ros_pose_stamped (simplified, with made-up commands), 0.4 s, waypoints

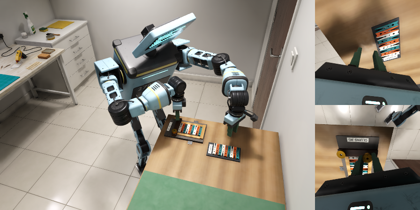R 418 -9 70, -1 1 -100, -84 54 1, 25. L 673 147 75, 0 0 -100, 17 -98 0, 34. Base. Camera 1226 -538 913, -70 36 -62, 50 87 -6
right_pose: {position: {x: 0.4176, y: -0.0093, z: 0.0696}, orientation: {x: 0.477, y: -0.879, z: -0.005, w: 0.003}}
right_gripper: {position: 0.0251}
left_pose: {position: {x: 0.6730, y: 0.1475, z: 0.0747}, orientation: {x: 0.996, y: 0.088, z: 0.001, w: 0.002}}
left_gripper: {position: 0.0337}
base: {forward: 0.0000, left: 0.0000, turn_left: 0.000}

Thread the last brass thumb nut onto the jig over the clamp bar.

right_pose: {position: {x: 0.4055, y: 0.0093, z: 0.0631}, orientation: {x: 0.517, y: -0.856, z: -0.004, w: 0.003}}
right_gripper: {position: 0.0160}
left_pose: {position: {x: 0.6727, y: 0.1474, z: 0.0749}, orientation: {x: 0.997, y: 0.083, z: 0.002, w: 0.002}}
